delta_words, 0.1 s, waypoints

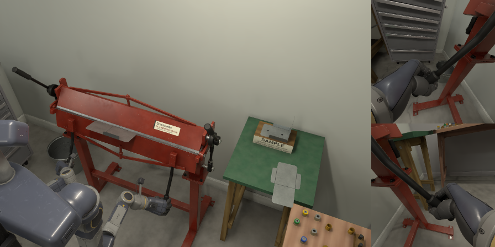R -85 1391 898, 38 69 61, 88 -7 -48, 0, tips 16 41 123, 22 53 126, 5 44 122, -13 49 121, -28 62 109. L -617 1389 1127, 18 69 70, 95 7 -31, 0, tips 16 -42 123, 20 -54 126, 5 -47 123, -12 -53 121, -28 -65 109. Base. Camera 1945, 0 69 72, 100 0 0

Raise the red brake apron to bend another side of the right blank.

R left 13 up 38 near 45 tipnear 4 cw 5 tipright 5 open 1t503530485i497479491m500497499r501497499l500499500 L left 23 up 37 near 39 tipaway 1 ccw 2 tipleft 2t503473487i499521490m500505498r500503499l501503500 B500500500
